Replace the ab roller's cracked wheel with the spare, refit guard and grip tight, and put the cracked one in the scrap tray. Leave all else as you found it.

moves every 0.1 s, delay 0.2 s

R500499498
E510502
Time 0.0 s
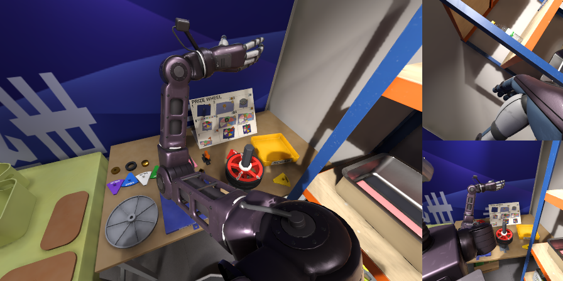C543 R522523366541484590591502459081t513490603i518589604m503590605r489590602l476588586e479590305 E458543

E535508
E568516
E597523
E611527
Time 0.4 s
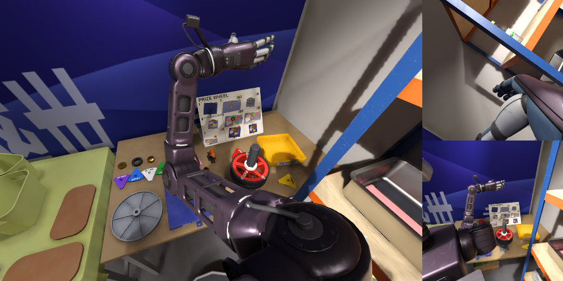C546 R545522361555484582583502444081t513490603i518589604m503590605r489590602l476588586e492589308 E468545

E606526
E582520
hold
hold
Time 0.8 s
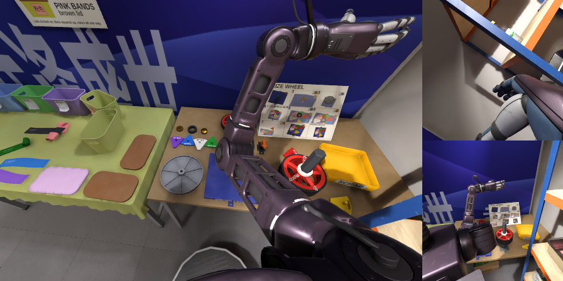C552 R597520333584484552553502415081t513490603i518589604m503590605r489590602l476588586e527587306 E492551

hold
hold
hold
hold
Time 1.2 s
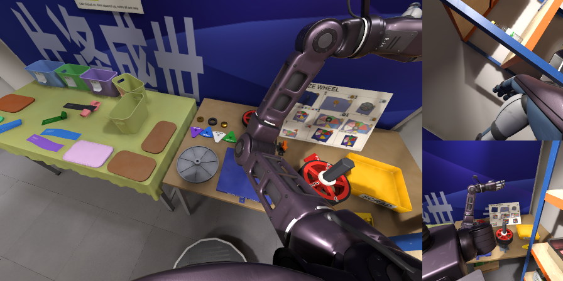C552 R601520328586484548549502413081t513490603i518589604m503590605r489590602l476588586e530587305 E495552

hold
B502502500
B508508500
B519517500
B530527499
B538535499
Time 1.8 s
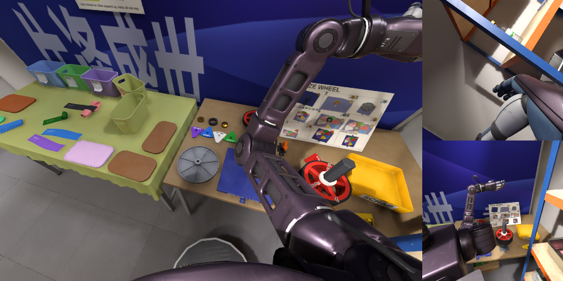C552 R601520328586484548549503413081t513490603i518589604m503590605r489590602l476588586e528587306 E495552

B543539500
B544539500
B541537499
B536533499
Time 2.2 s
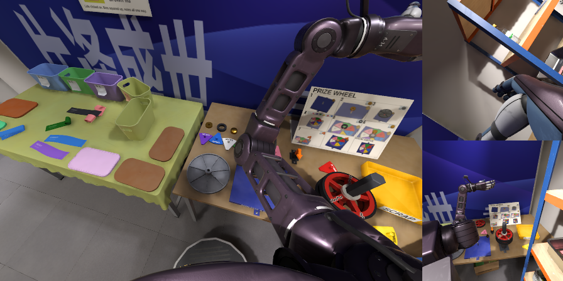C552 R601519328586484548549502413081t513490603i518589604m503590605r489590602l476588586e528587307 E495552

B527525500
B517515500
hold
hold
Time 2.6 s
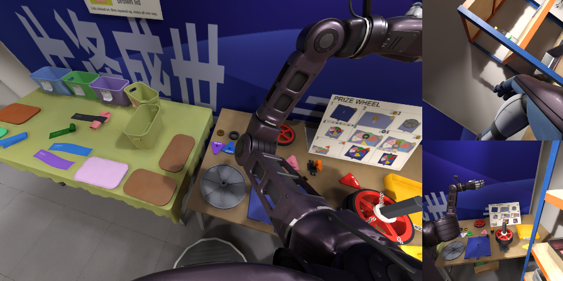C552 R602519328586484548549502413081t513490603i518589604m503590605r489590602l476588586e531586304 E495552

hold
hold
hold
hold
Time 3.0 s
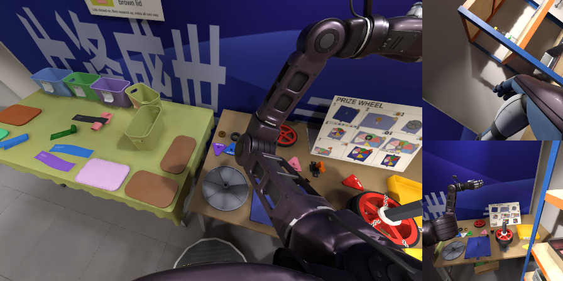C552 R601520328586484548549503413081t513490603i518589604m503590605r489590602l476588586e529587305 E495552

hold
hold
hold
hold
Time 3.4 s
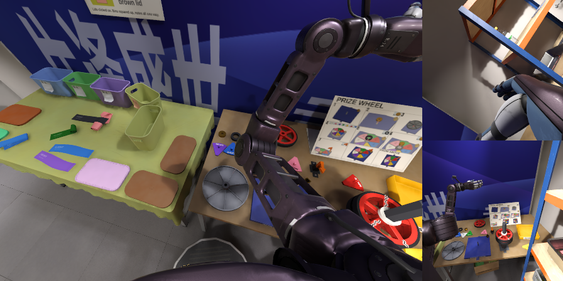C552 R601520328586484548549502413081t513490603i518589604m503590605r489590602l476588586e530587305 E495552

hold
hold
R500498498499500499500
R502496497498501498500
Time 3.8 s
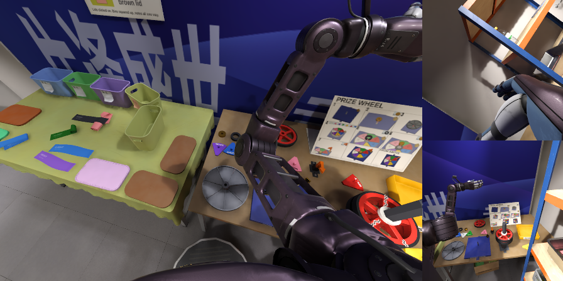C552 R601520328586484548549502413081t513490603i518589604m503590605r489590602l476588586e530587305 E495552

R505494496497502496500e512503500
R508491494495502494500e519505500
R510488492493503492500e524506499
R511484490490504490500e529506498
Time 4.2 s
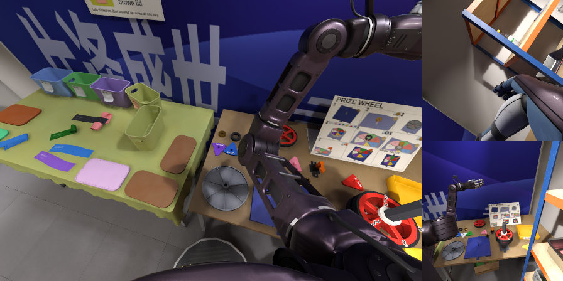C552 R604518327586482547547496412081t513490603i518589604m503590605r489590602l476588586e534588305 E495552

R512481489489505489500e534506497
R512478488487506487500e540506495
R510475487485507485500e544506492
R508471486482509482500e548505488
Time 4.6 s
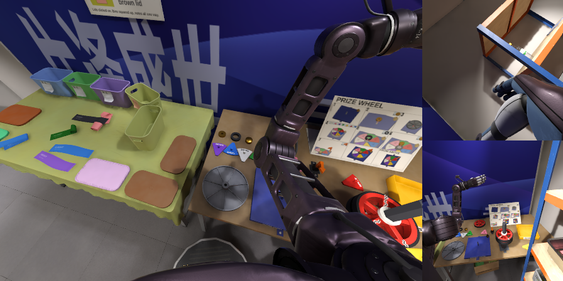C552 R609510323586476544539476411081t513490603i518589604m503590605r489590602l476588586e547590304 E495552

R505469486480511480500e552503484
R501467486479512479500e556500480
R496466488478513477500e558497476
R491467494478513474500e558493471
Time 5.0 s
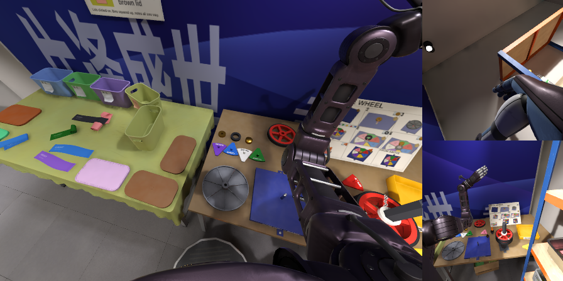C552 R611498318585465540516445418081t513490603i518589604m503590605r489590602l476588586e568591298 E495552

R486471505477510470500e559490464
R483480522476503467500e558487457
R482494542473491466500e556484451
R486514560468476469500e551479448
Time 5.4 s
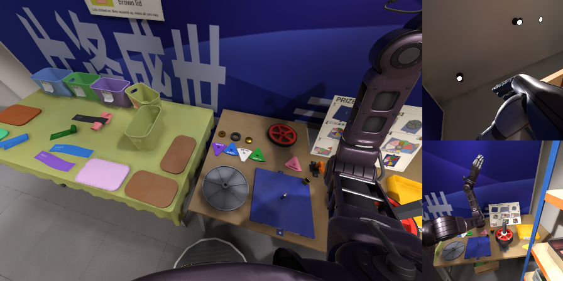C552 R607486321572446543478423440081t513490603i518589604m503590605r489590602l476588586e591587285 E495552

R493534568463465479500e544475448
R501549564459461491500e536472453
R507558553458462503500e528470460
R513561542457467512500e522468466
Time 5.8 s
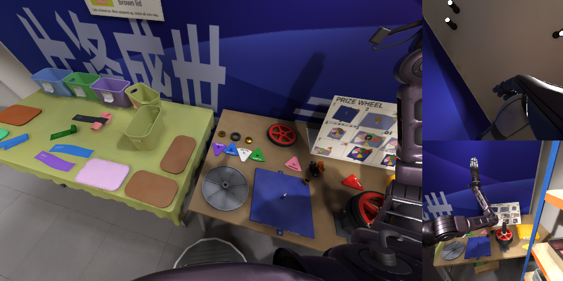C552 R602497347528461588470410470081t513490603i518589604m503590605r489590602l476588586e608578265 E495552

R517562532455472518500e517465472
R520560522455478523500
R522556513456485527500e510461482
R522551506457492529500e507459486
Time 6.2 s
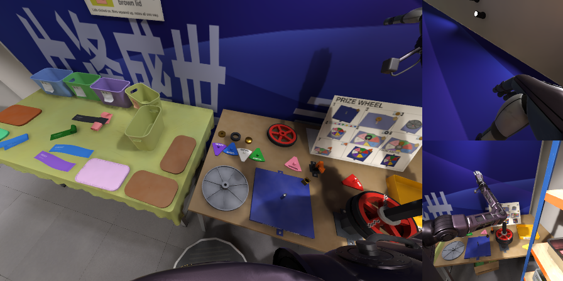C552 R607524362491521597493402520081t513490603i518589604m503590605r489590602l476588586e615565254 E495552

R521543501459498529500
R520537497462503528500
R519530494465507527500
R517525492468511526500
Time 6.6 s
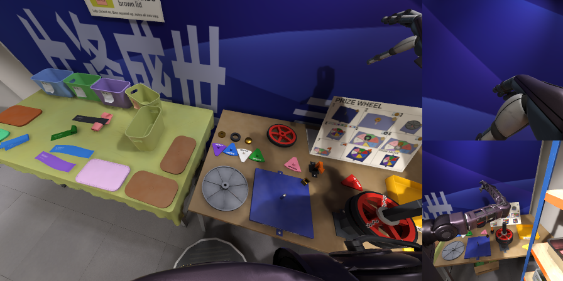C552 R615545362467561572525433569081t513490603i518589604m503590605r489590602l476588586e617549251 E495552

R515519492471514524500e494468505
R512515492474515520500e493473508
R509511493477516517500e492476509
R507508494481515515500e493481509
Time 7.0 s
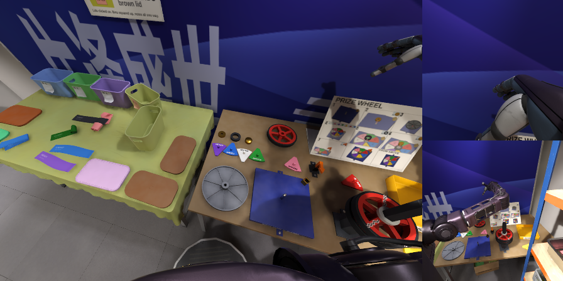C552 R622553358454573550554479581081t513490603i518589604m503590605r489590602l476588586e615536252 E495552

R506506494484514513500
R504504495488512510500
R502502496490511507500
R501501497493508505500
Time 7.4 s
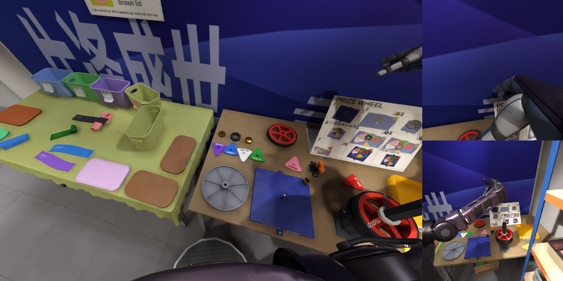C552 R624556356449575542570509570081t513490603i518589604m503590605r489590602l476588586e612529256 E495552

R500500498495505503500
hold
hold
hold
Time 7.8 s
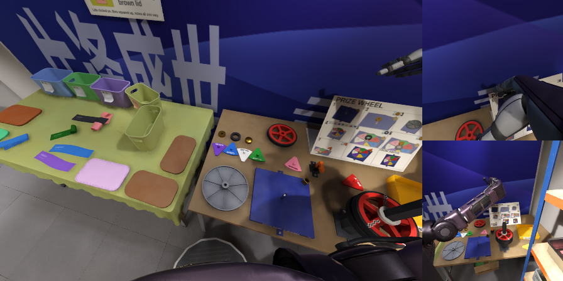C552 R625557355448575540575518563081t513490603i518589604m503590605r489590602l476588586e611526257 E495552

hold
hold
R497499499
hold
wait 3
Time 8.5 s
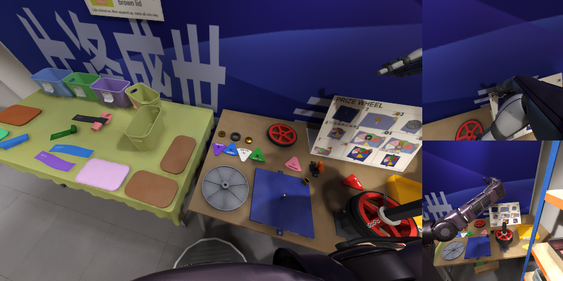C552 R625557355448575541575518564081t513490603i518589604m503590605r489590602l476588586e611526257 E495552

Rr500498500
Ri501500500m501500500r500479500l501492504
Ri502500500r501454487l503466504
Rm502500500r502450465l506448486
Rr502467455l505456465
Rr501490469l503479463
Rr501499486l500497476
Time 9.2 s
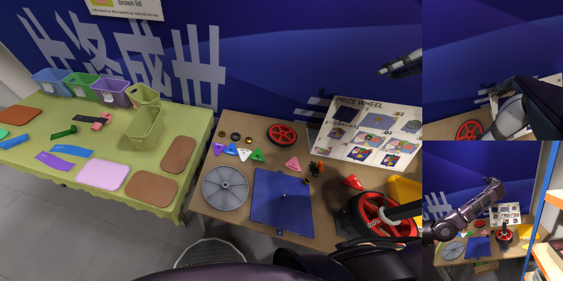C552 R625557355448575541575518564081t513490603i520589604m505590605r491538579l480543583e611526257 E495552

Rl500500493
Rr500500498l501500498 E497500
Rr500500498l500500498 E480499
Rl500500499 E450498
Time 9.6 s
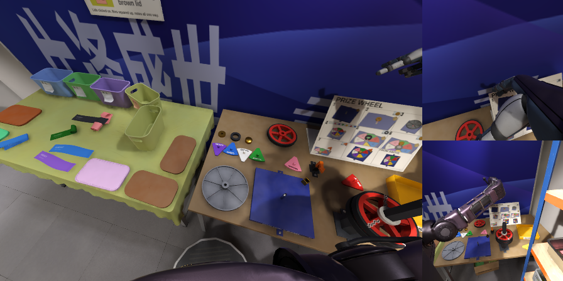C552 R625557355448575540575518564081t513489603i520589604m505590605r492534557l482532552e611526257 E495552

Rl500500499 E415496
E389495
E378494
E385495
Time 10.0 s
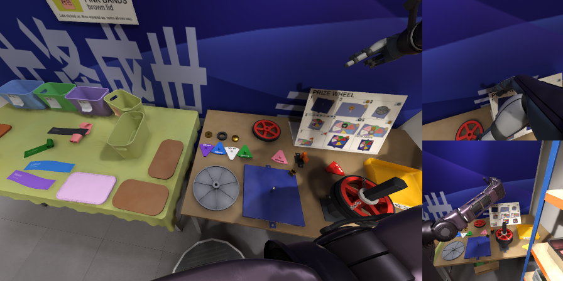C551 R583557385439575524554518583081t513489603i520589604m505590605r492534555l482532550e598526287 E478551

E410496
E445497
hold
hold
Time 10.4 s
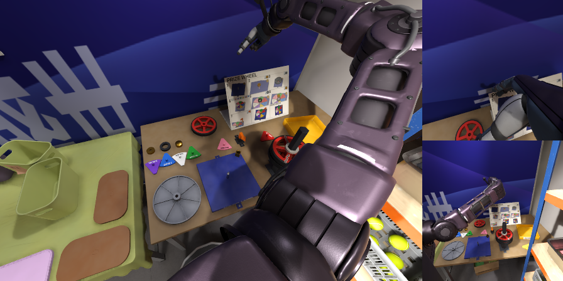C550 R515557404434575498517518597081t513489603i520589604m505590605r492534555l482532550e567526320 E455550

hold
hold
hold
hold
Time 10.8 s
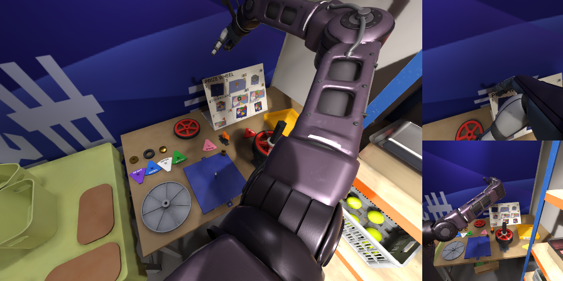C550 R505557404435575494512518598081t513489603i520589604m505590605r492534555l482532550e562526323 E452550

R507504491499507497500t500501500i500499500m500499500e510501494
R516509482497514495500i500497501m500499500e519497486
R527513473495522493500t500508502i500494502m500496501l500500499e522486478
R534516467492528492500t500504501i500497501m500496500e517473473
R538519464490531492500t500507502i500497501m500498500e509467473
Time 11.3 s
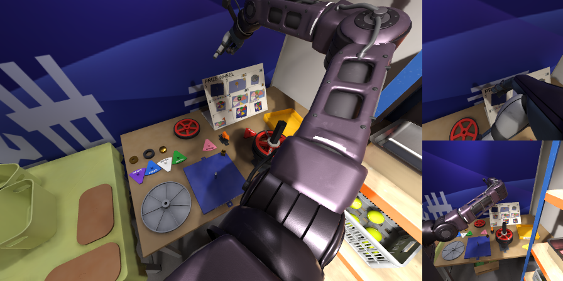C550 R511561399439579502529520594081t513492604i520586605m505588605r492534555l482532550e568524318 E452550

R539521464489532492500t500501500i500498499m500497499
R539521466488532493500t500509501i500498500m500497500
R538520467487532494500t500521501i500492501m500491500r500500498l500501498
R538520467487531496500t500502500i500499500m500497500r500499500l500500501
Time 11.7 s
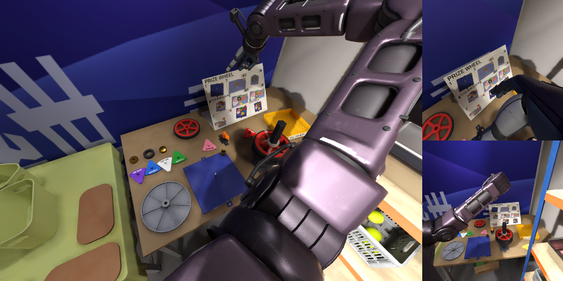C550 R527569386450585515568527568072t513498605i520582606m505584605r492534555l482532550e570511308 E452550

R538521466487532498500t500511500i500492501m500492500r500500499l500500499
R538521466486532499500t500491498i500500499m500499500r500500501l500500501e498489491
R538520466486533501500t500503500i500499500m500494500
R538520466486533502500t500493499i500502499m500501500
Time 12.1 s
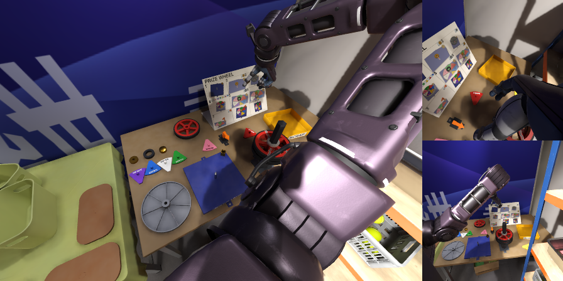C550 R543578373460590520590534528055t513509606i520576606m505576605r492534554l482533549e570506302 E452550

R538521466487533504500t500506500i500498500m500495500
R539521467488533505500t501520497i500491500m500489498r500500498l501500498
R538520468489532506500t500499499i500497499m500498500r500500501l501500501
R531517473491526506500t500495499i500500499r500500501
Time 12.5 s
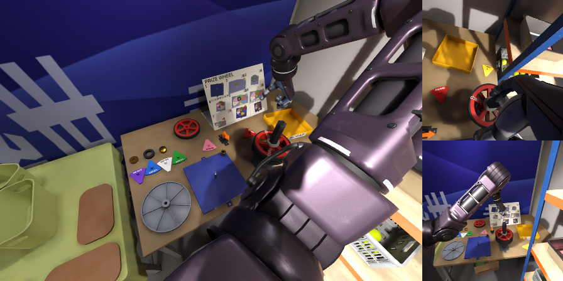C550 R559586360464591521589540480048t513512605i520574606m505571605r492534555l482533549e573505299 E452550

R521513480494519505500t499488500
R511507489497511502500i500501500
Rt500497500m500501500
R499500499
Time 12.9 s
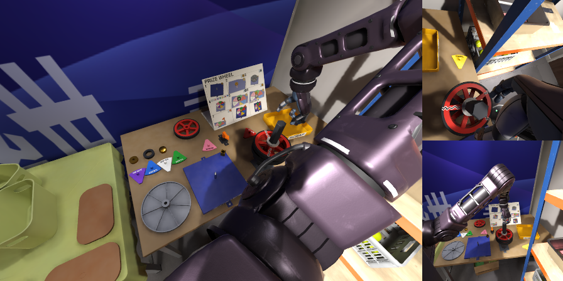C550 R569592352464590523576543452055t512506604i520574605m505573605r492534556l483533550e576507296 E452550

hold
hold
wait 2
R498500501
hold
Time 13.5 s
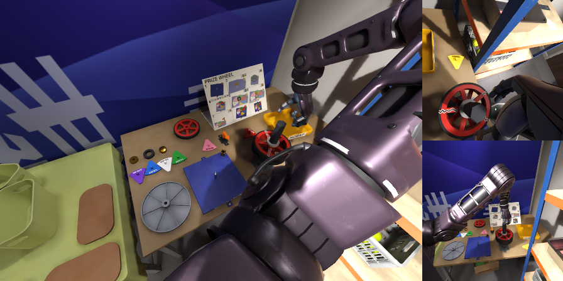C550 R569592352465591523576542451056t513505604i520574605m505573605r492534556l483533550e576507296 E452550

hold
hold
R497506501500499500500
R496513502
R496519502499499501500
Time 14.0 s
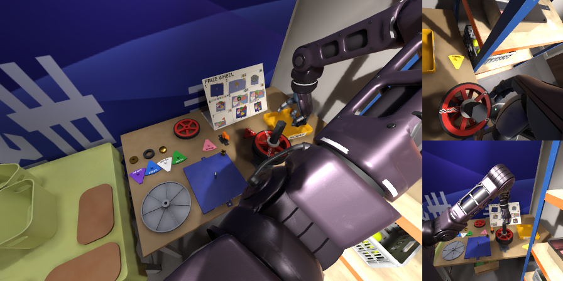C550 R569592352465591523576542451056t513505604i520574605m505573605r492534556l483533550e576507297 E452550

R496522502
R497522501500499500500
R498520500
R498516499
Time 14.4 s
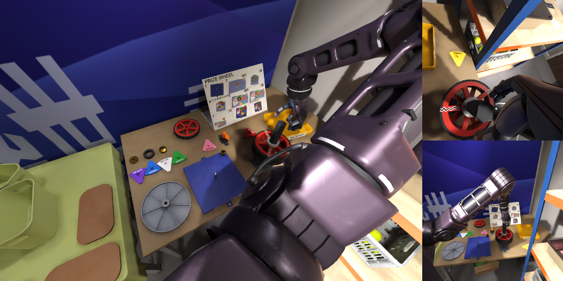C550 R568600353463590522577543452056t513505604i520574605m505573605r492534556l483533550e576512301 E452550

R499512499
R499506499
hold
hold
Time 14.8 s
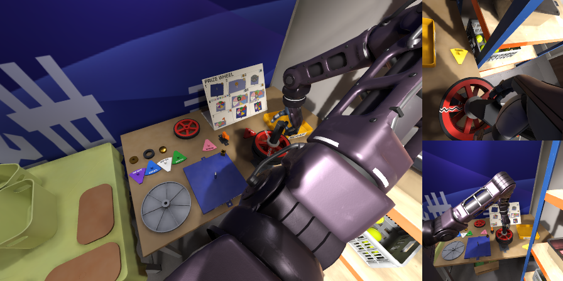C550 R568607353464591522577542452056t513505604i520574605m505573605r492534556l483533550e577514303 E452550

Rt500506500i500495500m500495500
hold
Ri500495500m500495500
Rt500505500i500495500m500495500
Rt500504500i500495500m500495500
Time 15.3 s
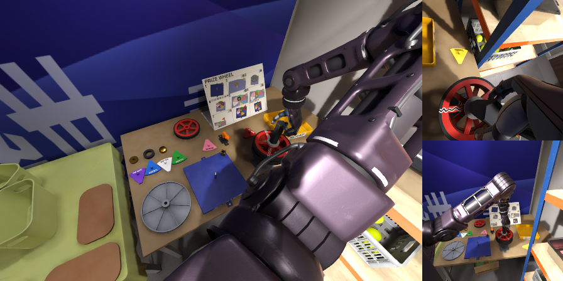C550 R568607353464591522577542452047t513510604i520569605m505569605r492534556l483533550e576514304 E452550

Rt500504500i500495500m500495500
Rt500504500i500495500m500495500
Rt500504500i500495500m500495500
Rt500499500i501500500m500499500
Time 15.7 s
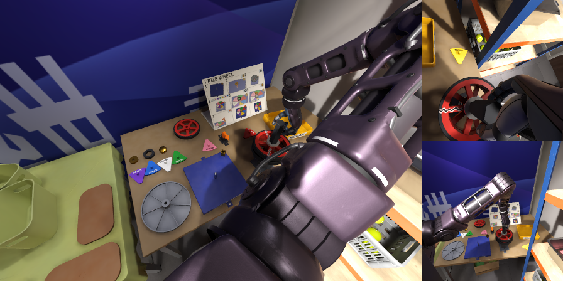C550 R568607353464591522577542452036t513515604i520564605m505563606r492534556l483533550e576514304 E452550

Rt501518496i499492498m500492497r500500499l500500499
Rt503535488i498483496m499484494r500500497l500500498
Rt505544479i498477493m499477490
Rm499477490l500500498
Rt505542479i498475492m499474489r500500498l501500498
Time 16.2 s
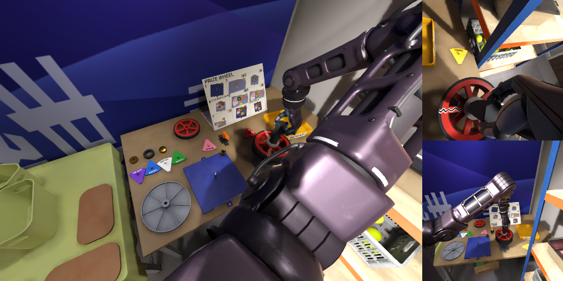C550 R568607353464591521577542452031t513519604i520562605m505563605r492534553l482533549e576514304 E452550

Rt505541479r500500498
Ri497474491m499474488r500500498l500500498
hold
Rr500500498l500500498
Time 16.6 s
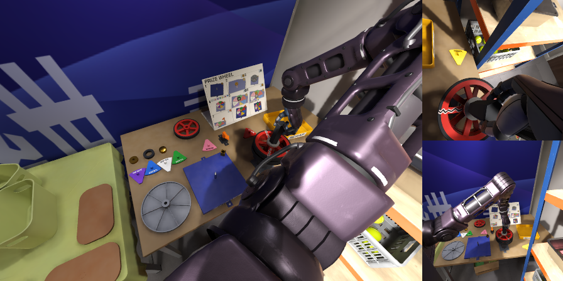C550 R568607353465591521578541452030t513520604i520562605m502563605r492534551l483533547e576514304 E452550

R499500501501496502500i495471490m506485493r500500498
R499500501501489502500
R500500502501478501500t502539479r499501498l500501499
R502501504501467501500
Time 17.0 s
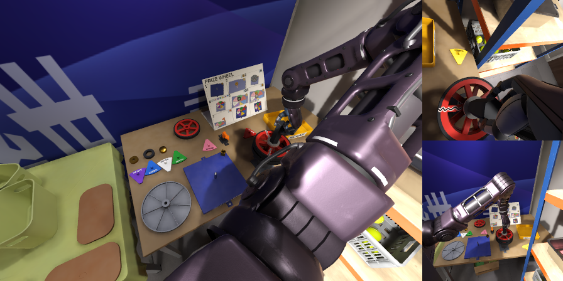C550 R568606353463591517582541459025t519522603i521565605m501554603r492534549l482533545e577514304 E452550

R502501506502455502500t495537480i496468488m503486493l500501499
R502501507502445502500
R501501508502440502500t492537480r500501499l500501499
R498501509501438502500
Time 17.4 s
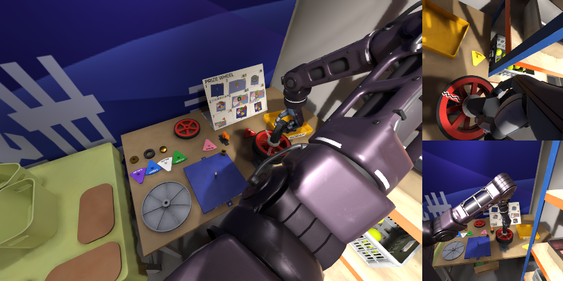C550 R569606354459591495591541506025t519522603i523564605m502554604r491535548l482534544e579516302 E452550

R496501508501438502500t498539480i493471490r500501499
R495501507501437503500
R493501506500438503500
R492501505499438503500
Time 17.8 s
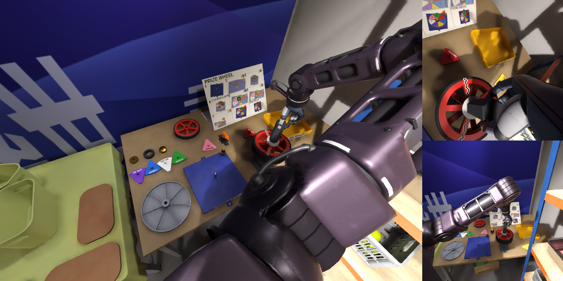C550 R569606355477591466555541572026t509521603i522561605m502557603r491536547l482535543e583519299 E452550

R491501504498438502500t506540480i495474490m503482494r500501500
R490501503498438502500
R491501501498438501500
R491501499497437500500t506541479i500474491m502484494
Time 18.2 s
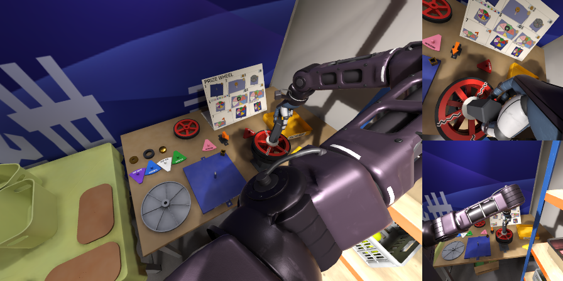C550 R568606356510591461482541590026t510520603i517561605m503556603r492536547l482535543e588526297 E452550

R491501498497438500500
R491501496497438499500
R493501495497438499500i495475490m500485495
R495501494497438498500
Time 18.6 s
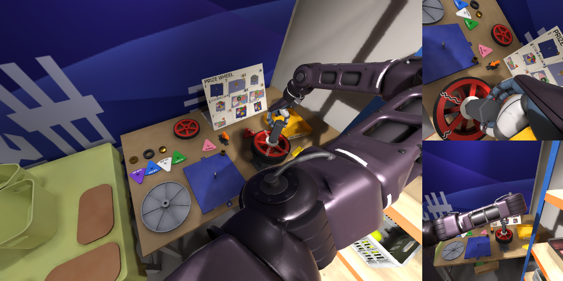C550 R566606356538592486416540536026t509520603i524559605m506557604r492536547l482535543e590534296 E452550

R497501494498438497500
R498501493499438497500t509541479i494474490m499485495e493496510
R500501494499442497500e489485511
R502501495500448497500e488480510
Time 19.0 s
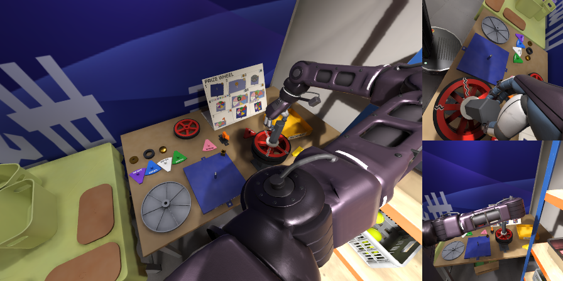C550 R566606355537592515413540470026t509520603i522561605m506557604r492536547l482535543e590536299 E452550

R502501496500458497500e490483507
R502501498501469497500e492488506
R502501499501481497500
hold
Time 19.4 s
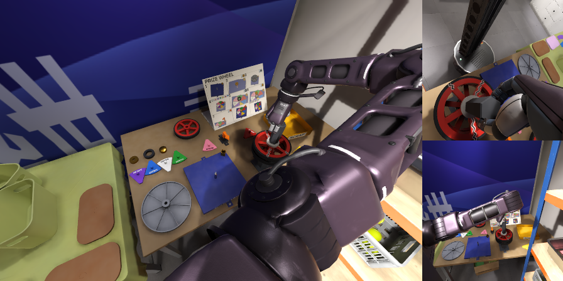C550 R566606354523591533445540427026t516520604i518562605m504555604r492536547l482535543e587530302 E452550

R501501500t500540479i499472490
hold
hold
Rt498523493i501485497m501493498
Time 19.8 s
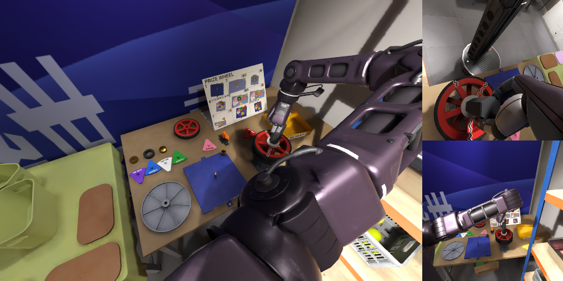C550 R566606354520591535451540422026t516520604i516562605m504555604r492536547l482535543e586530302 E452550

R500501500502502498500t500499500i501500500m501500500
R500501500501503498500t500498500i500502500m500502500
R500501500501503498500t500496500i499504500m500505500
R499501501501503498500t499489500i499510501m500513501r500500501l500500501
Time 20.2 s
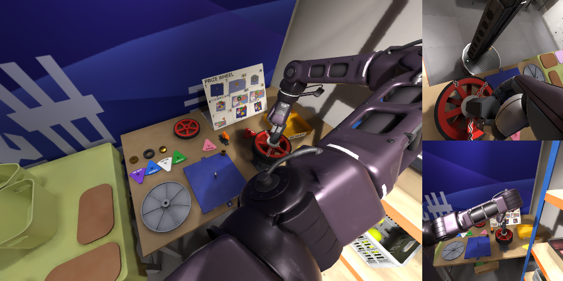C550 R566606354522591535450541424030t517517604i517565605m504556604r492536547l482535543e586529302 E452550

R499500500501504499500t497488500i502512500m501513501r500500503l500500503
R498499499501507499500t497492500i502506500r500499503l500499503
R498499500500512500500t497498500i502498500r500498506l501498504
R498499501500523500500t499501500i501495500l500499503
